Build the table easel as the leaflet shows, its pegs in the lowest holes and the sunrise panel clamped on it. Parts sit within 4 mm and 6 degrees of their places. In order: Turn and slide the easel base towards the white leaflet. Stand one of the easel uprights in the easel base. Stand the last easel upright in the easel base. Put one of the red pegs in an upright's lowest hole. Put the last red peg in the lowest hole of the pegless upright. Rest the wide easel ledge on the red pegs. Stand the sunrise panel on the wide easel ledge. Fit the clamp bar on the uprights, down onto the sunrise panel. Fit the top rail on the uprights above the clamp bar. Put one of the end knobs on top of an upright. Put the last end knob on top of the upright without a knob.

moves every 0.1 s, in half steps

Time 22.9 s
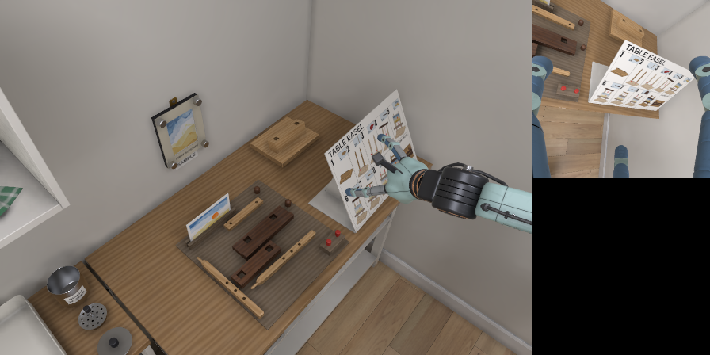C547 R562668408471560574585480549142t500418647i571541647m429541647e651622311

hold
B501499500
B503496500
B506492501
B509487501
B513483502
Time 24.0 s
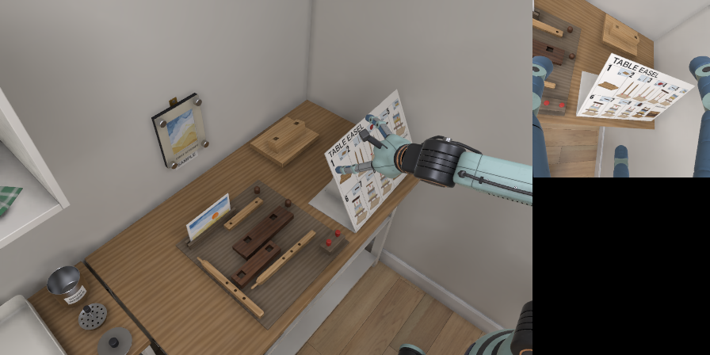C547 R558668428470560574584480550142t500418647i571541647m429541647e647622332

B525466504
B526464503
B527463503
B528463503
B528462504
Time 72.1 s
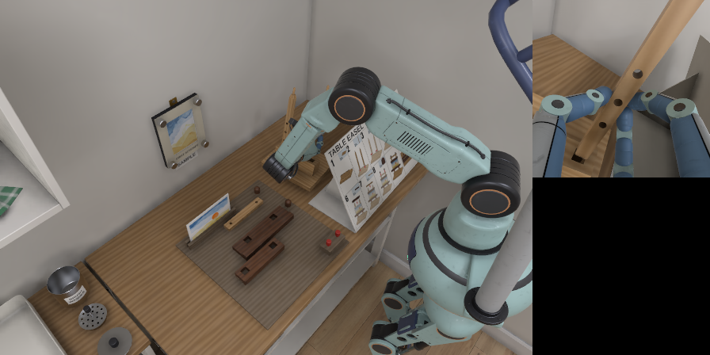C547 R539725507553522582584502445015t500481647i510510644m491510644e549637439

hold
R500504500
R500506500503498500500
R500508500
R500506500501498498500
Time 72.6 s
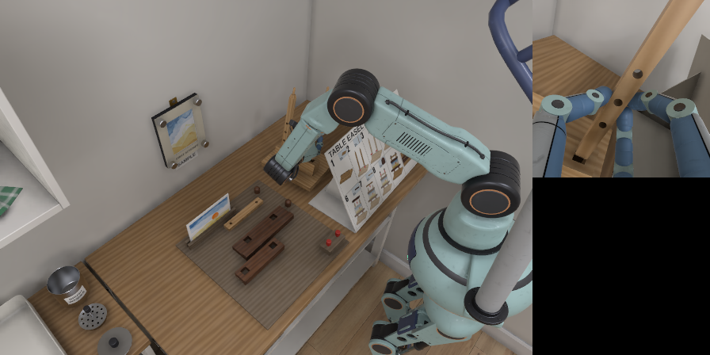C547 R539726507552521583584502446015t500481647i510510644m491510644e548638439

R500504500
hold
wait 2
R501502498
R500506497500498500500
R500508497
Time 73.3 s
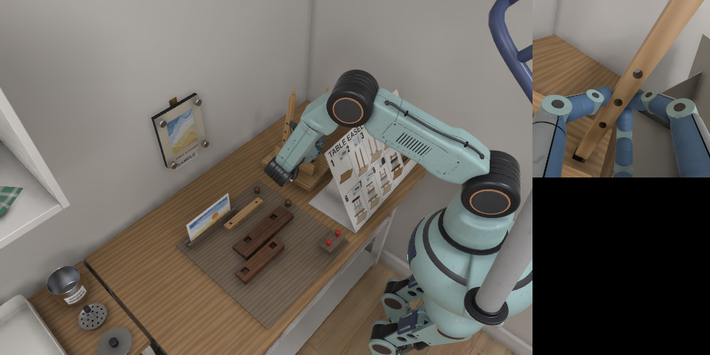C547 R539726507552521583585502447015t500481647i510510644m491510644e548639439

R498510499
R497512497
R497512497
R498510499
R498510499
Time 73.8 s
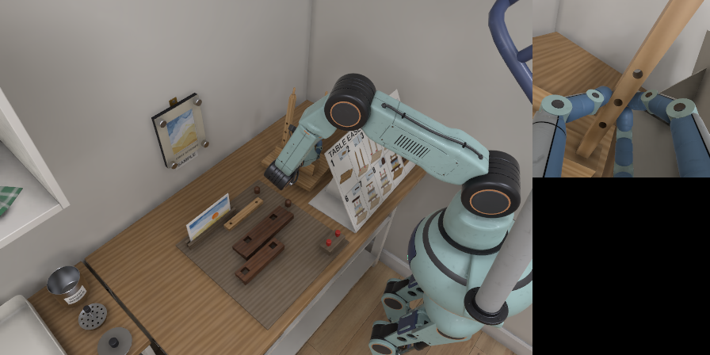C547 R539729506551521583585502447015t500481647i510510644m491510644e547641439

R498512499
R500512497
R498510496
R497510497
R498512499
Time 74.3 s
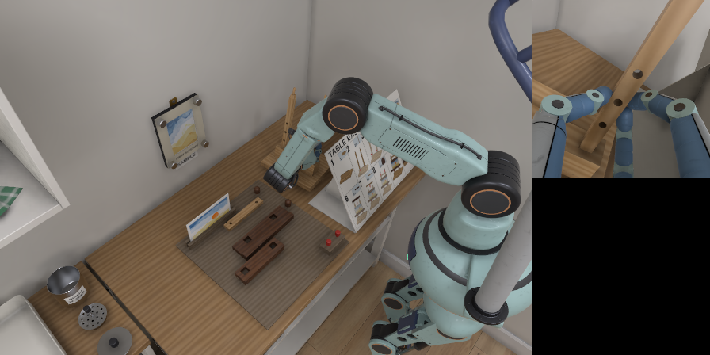C547 R538733506551521584585502447015t500481647i510510644m491510644e546644439

R498512499
R498510499
R498510499
R500510497
R498512496
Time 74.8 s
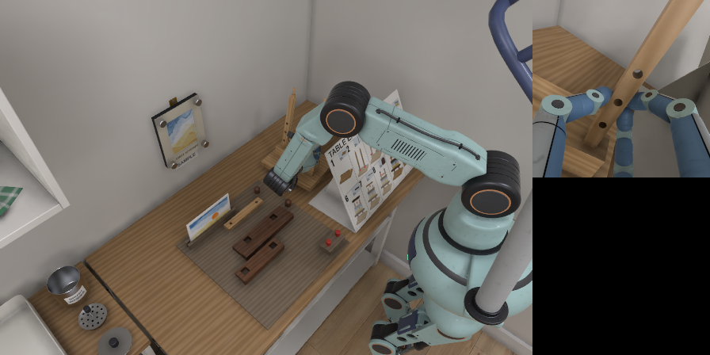C547 R538735506551521583585502447015t500481647i510510644m491510644e545646439

R497512497
R498510499
R500508500
hold
R500500500
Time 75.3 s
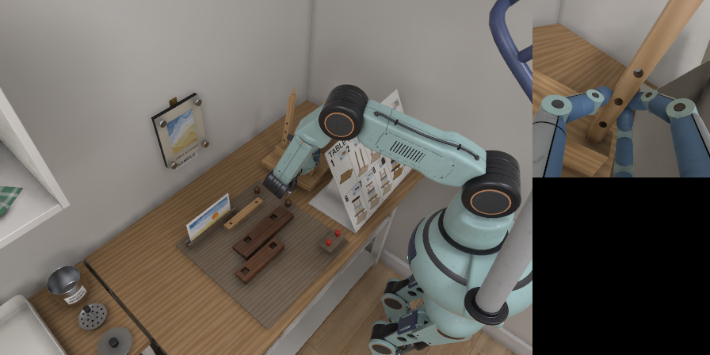C547 R538738505551520584585502447014t500481647i510510644m492510644e544648439

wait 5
Ri496494497m505493497
Rt500509496i499496498m501495498
Rt500501498i506500501m493500501
Rt500494499i512503502m487504502
Rt500493500i513504503m486504503
Rt500493500i512503502m487503502
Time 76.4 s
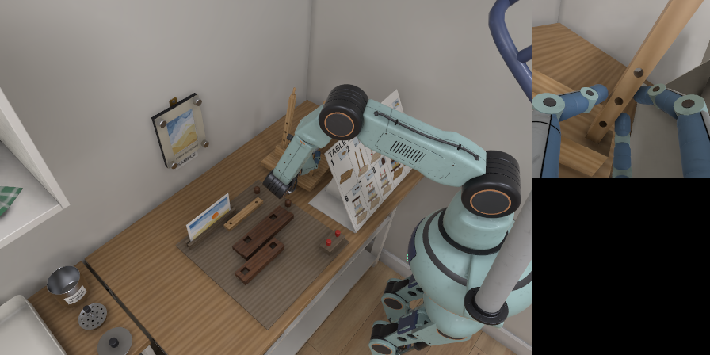C547 R537738505551521584585502448033t500474647i521513646m480513646e544648439

Rt500497500i505502501m494501501
Rm498500500
Rm501500500
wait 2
R497498495
R492496485
R485494474
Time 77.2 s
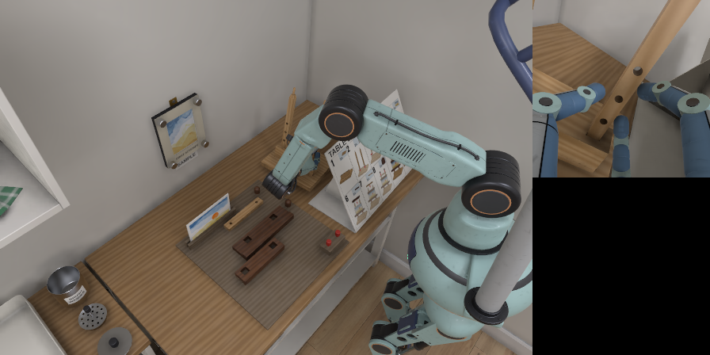C547 R537737504551521584585502448039t500472646i524514647m477513647e544648438

R480492465
R472488456
R468486450
R467486446
R468486448500496500500t500505500i495497500m505497500
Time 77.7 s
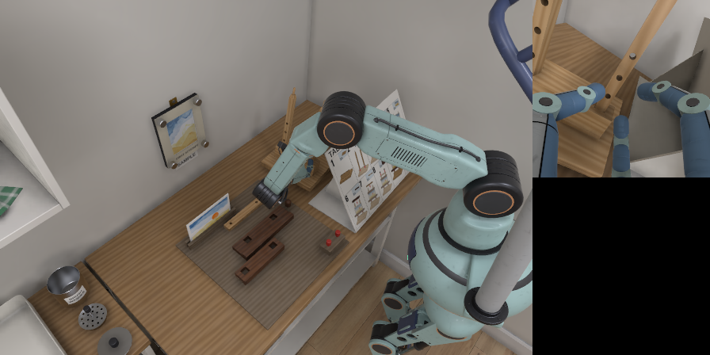C547 R529734491551521584585502448039t500472646i524514647m477513647e541647430

R471484453498488499500
R475482458497478495500t500505500
R477480465495466493500t500502499i496498498m504498498
R480478471491458492500t500506498i492495497m508495497
R485476477488452493500t500501500i500500501m499500500
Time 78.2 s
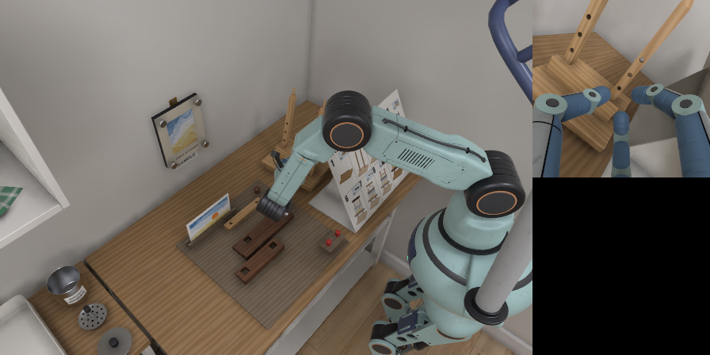C547 R522730482533522592594498466025t500478646i518510646m483510646e543638420

R487476479486448491500t500499501i502501501m497502501
R489478475484448492500
R492482472481448492500
R496486471479448491500
R503490468478450489500
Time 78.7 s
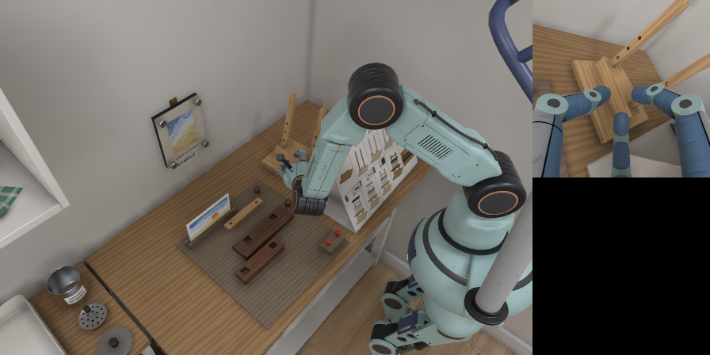C547 R518724474485537592597488521027t500479646i518511646m481511646e554618416

R509496464476452488500
R513502459475452487500
R516506456473452485500
R517508454473452483500
R517510454474454481500
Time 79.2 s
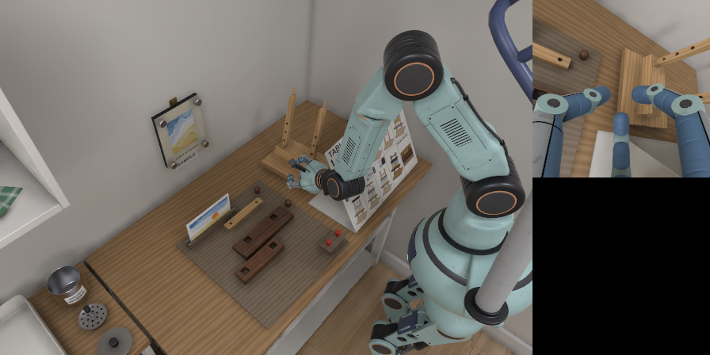C547 R520725463457558569578486560027t500479646i518511646m481511646e569603419

R517510454476454482500
R517510452477452481500
R518510450479452478500
R518510453485452474500
R519512456489452473500
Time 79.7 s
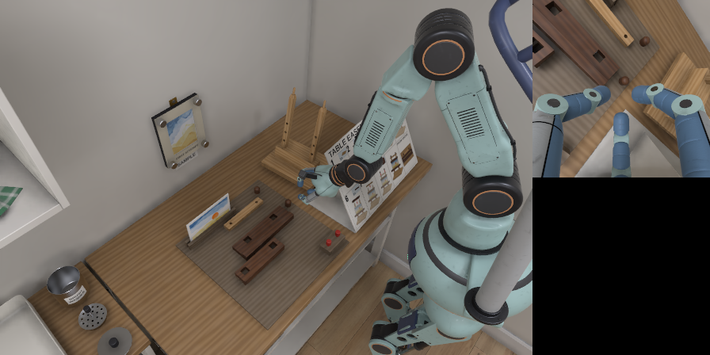C547 R525729448447578534542489590027t500479646i518511646m481511646e582596422

R519514461493452471500
R519516464496452471500
R521516468499452470500
R521516471503454471500
R514512480504468480500
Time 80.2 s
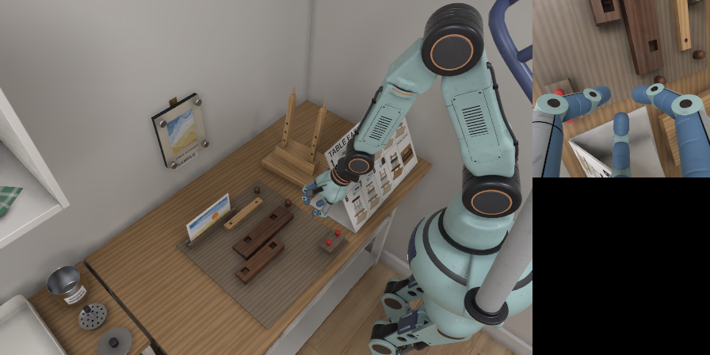C547 R532733437463592509491486599027t500479646i518511646m481511646e584594422

R507508485502482488500
R505504488502486491500
R505504491504488493500
R505504491502488494500
R503506490501488493500
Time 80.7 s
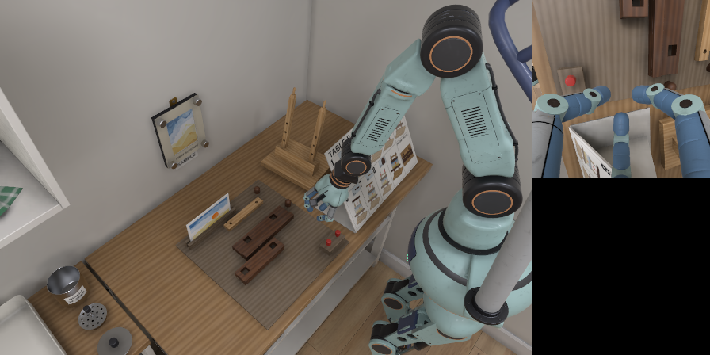C547 R534735434470595507477486596027t500479646i518511646m481511646e584594422

R503504490502488491500
R508506491505484491500
R514510483510470485500
R518514476516458477500
R517516473519454474500
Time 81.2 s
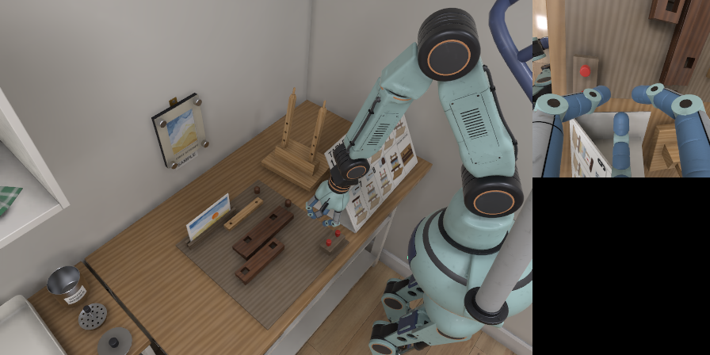C547 R537737431479598506456485588027t500479646i518511646m481511646e581595419

R517516473519452477500
R519514474519452477500
R516512477519454477500
R512512479518460481500
R511510483514468486500
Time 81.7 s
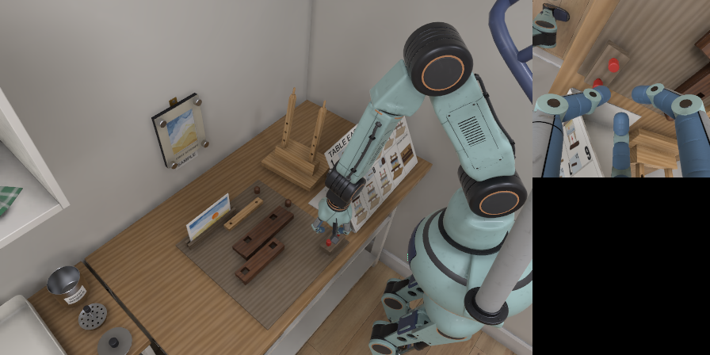C547 R542741423496598521418485555027t500479646i518511646m481511646e575598412

R509506489509480492500
R505504494505488494500
R503502497503494497500
hold
hold
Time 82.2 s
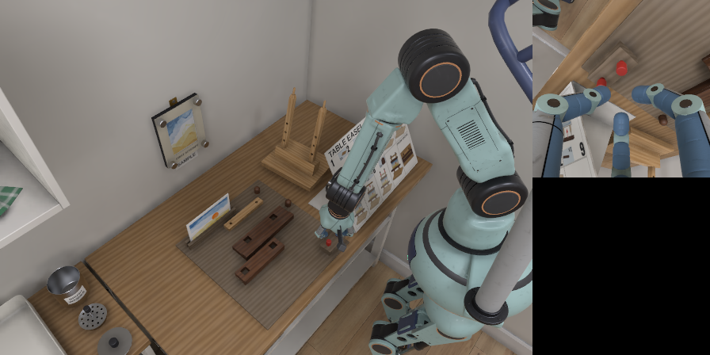C547 R543742422498597526411486544027t500479646i518511646m481511646e574599410

R500508500
R500518500
R497530500
R497540500
R500544500
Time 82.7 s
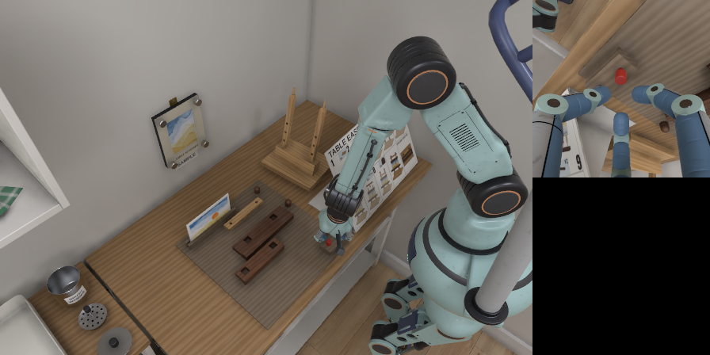C547 R543748422498597526411486544027t500479646i518511646m481511646e568604410

R500542500
R500534500500498500500
R500526500t500506500i495497500m504497500
R500518500500500500500t500511500i490494500m510494500
R499512502t500504500i497498500m504498500
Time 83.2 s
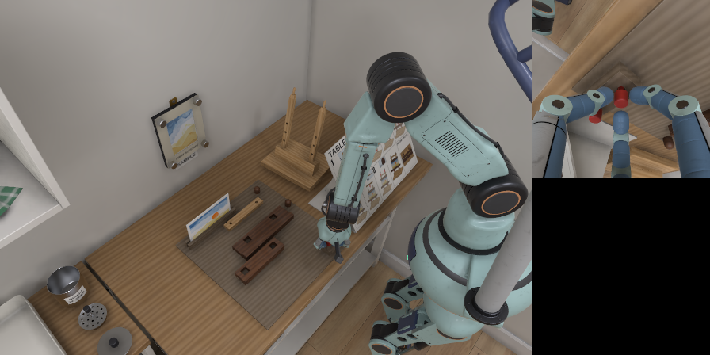C547 R543756422498597526411487544022t500482647i516509647m483510646e560611409

Rt500504498i494497497m506497497
Rt500506497i491495495m509495495
Rt500509496i490494494m511494494
Ri490495495m509495495
Rt500507497
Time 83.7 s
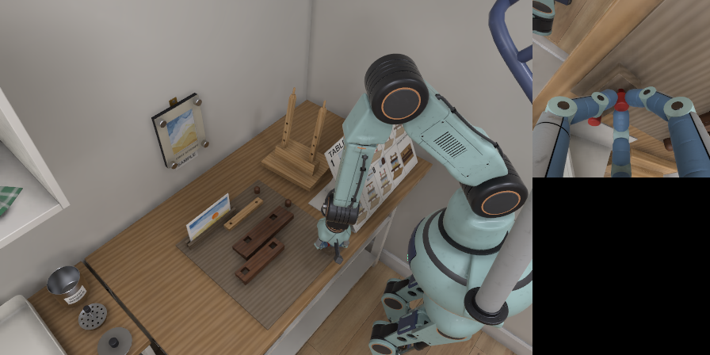C547 R543757422498597526411487544011t500487646i512507645m488507645e560611410

R500500500
hold
hold
R500492500
R500484500
R500472500
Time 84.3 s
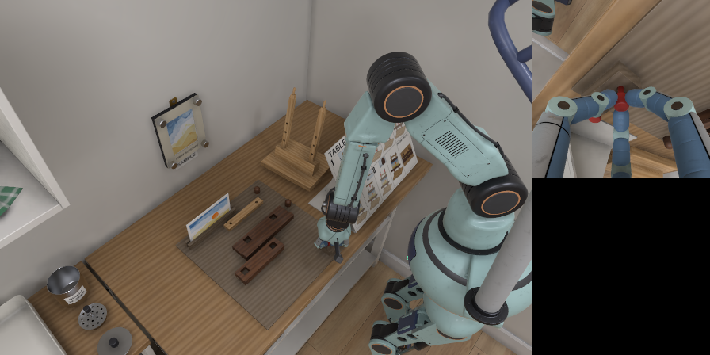C547 R543756422498597526411487544011t500487646i512507645m488507645e561610410

R499462502501498498500
R494458508503492497500
R489462514505484494500
R480470525509474489500
R472482534513464485500i491494496m508495496
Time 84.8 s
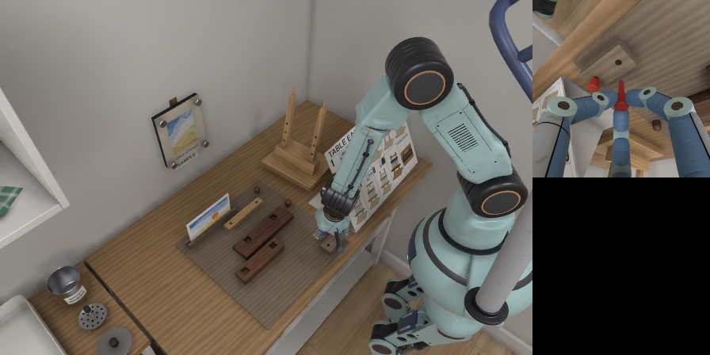C547 R541746425499596529406489532011t500487646i512507645m488507645e568603410

R467490540517458480500
R464494543518456478500
R462494546518454476500
R463494545516456474500
R463494545516456474500
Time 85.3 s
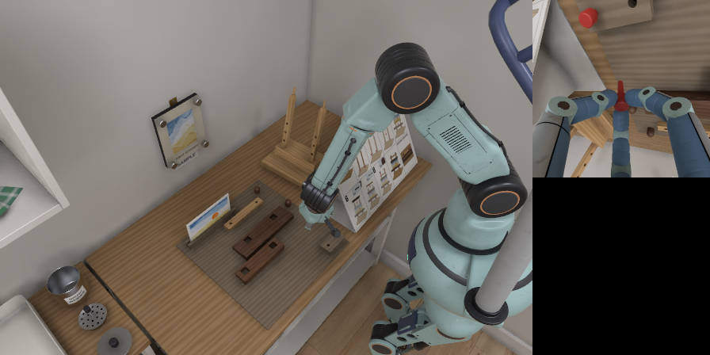C547 R531744438504590544401508492011t500487646i512506646m488507645e564608412

R463494545516458472500
R465494546516460469500
R463494547514460467500
R465494549512460466500
R466494550512462463500
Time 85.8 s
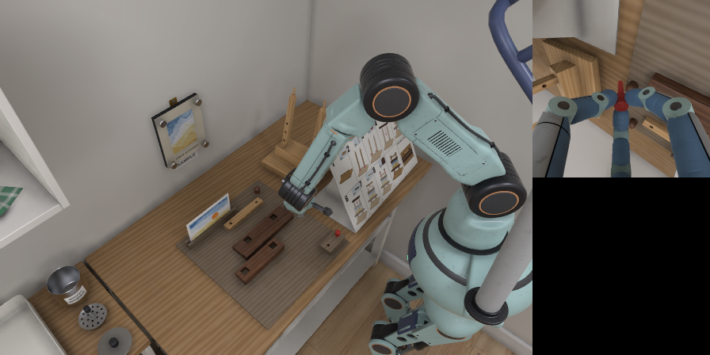C547 R522742451510581558418539459011t500487646i512506646m488507645e557614414

R468496551512464461500
R469498553510466459500
R471498557509468458500
R473496558507470457500
R473496558506472455500
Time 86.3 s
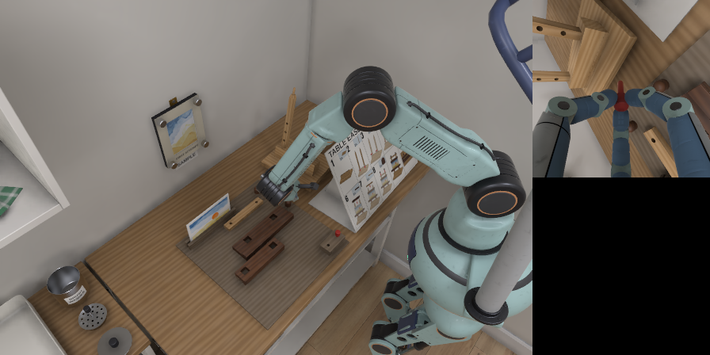C547 R514740466520570568455568443011t500487646i512506646m488507645e550624419

R470498561504474454500
R470498561503474453500
R470498561501476452500
R469498563500478450500
R470498564497480451500
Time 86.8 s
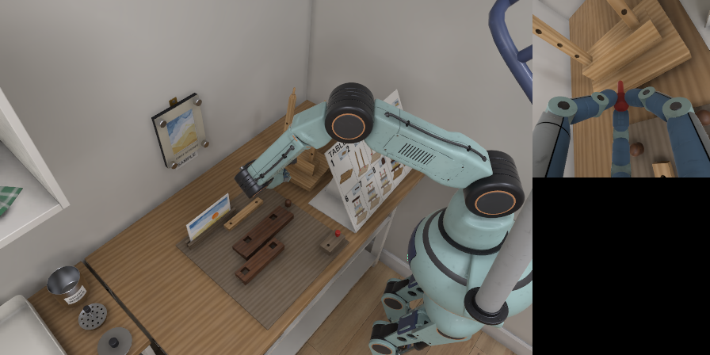C547 R507739481531559574498579439011t500487646i512506646m488507645e543639426

R474500566494482451500
R478500567493486452500
R485504571491488451500
R495508569490490453500
R502512564486494457500t500508496i491494494m507495496
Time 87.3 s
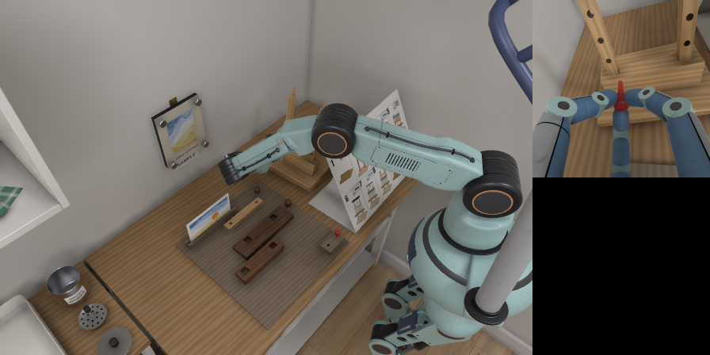C547 R501739500546547575540565435011t500487646i512506646m488507645e539660435

R504510555488496464500
R505508541492498475500
R505506522494498485500
R504502511
R501502506500500497500
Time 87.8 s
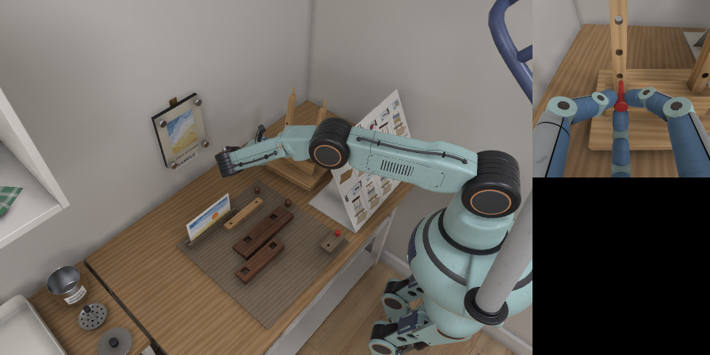C547 R503741511555541573556546431011t500487646i511506646m487506645e540673440

hold
hold
hold
hold
R502500501
R503502505501498498500
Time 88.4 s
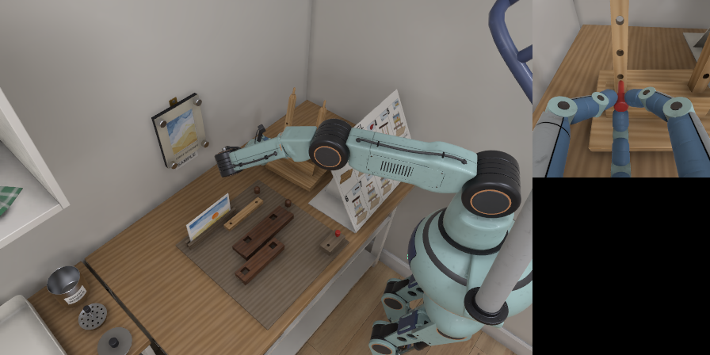C547 R503741511556540573556546431011t500487646i511506646m487506645e540674440

R504504508
R505504509
R506504508
R506502508
R506502508i492493495m507495497
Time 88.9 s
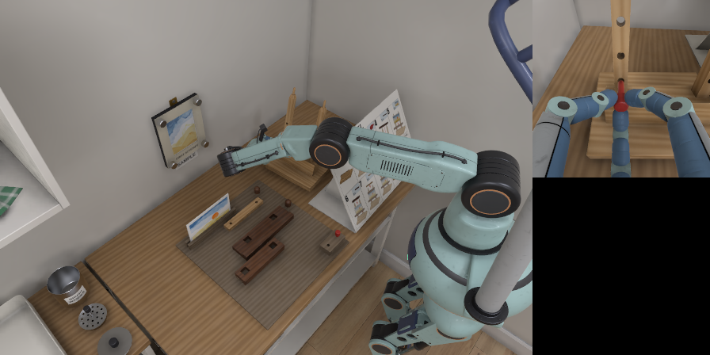C547 R504742513555540573557546432011t500487646i511506646m487506645e540674441

R506502508
R506502508
R507502511
R507504511
R508504509
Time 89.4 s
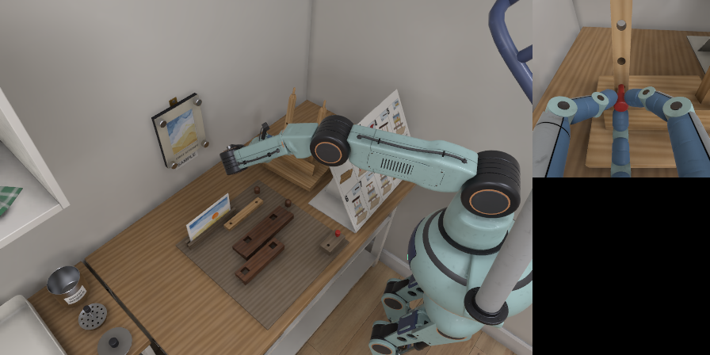C547 R506743516555540573557546432011t500487646i512506646m487506646e541673443

R506502508
R506502508
R506504508
R506502508
R506502508
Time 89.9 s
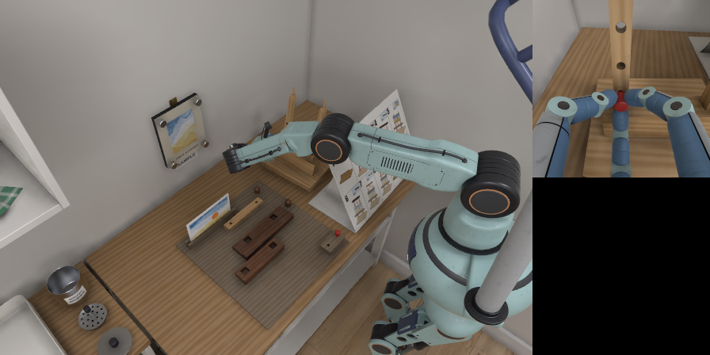C547 R508744518555540573557546432011t500487646i512506646m487506646e541673444

R506502508
R505502507
hold
hold
Rt500506497i495496497m505497497
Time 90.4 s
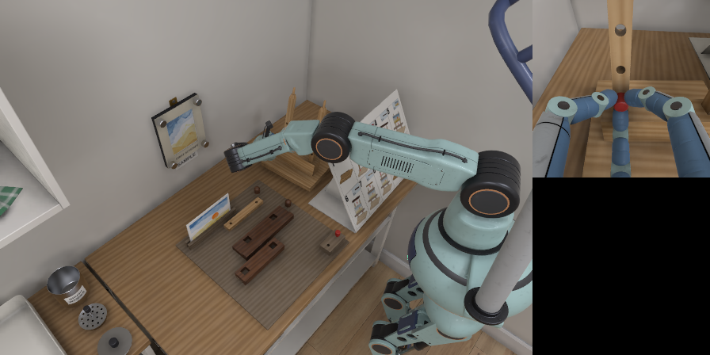C547 R509744520555540573557546432011t500487646i511506646m487506646e542673445

Rt500501499i499499499m501499499
Rt500498500i501501500m499501500
Rt500497500i503502500m497502500
Rt500497500i503502500
hold
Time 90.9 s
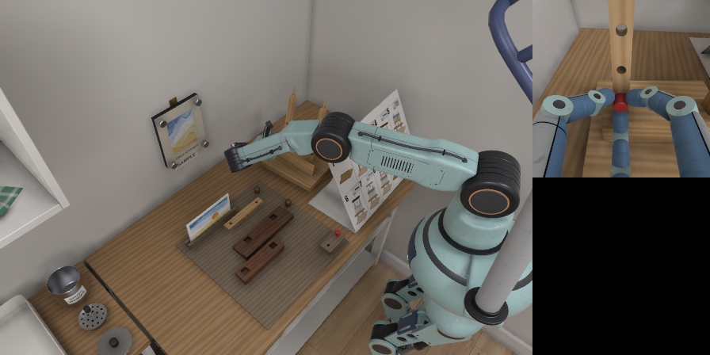C547 R509744520555540573557546432017t500483646i513507645m484508646e542673445

Ri503501501
Ri503501501
Rt500499500i502501501
hold
Ri501501501m499501501
R498500499t500499501
R494498492
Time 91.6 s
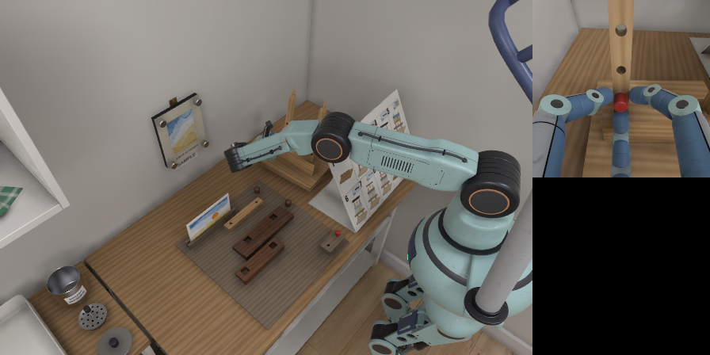C547 R509744520555540573557546432022t500481646i516509646m483509647e542673445

R487494481t500499500
R476490467
R466488456
R460486448
R459482443t500498500i502502500m498501500
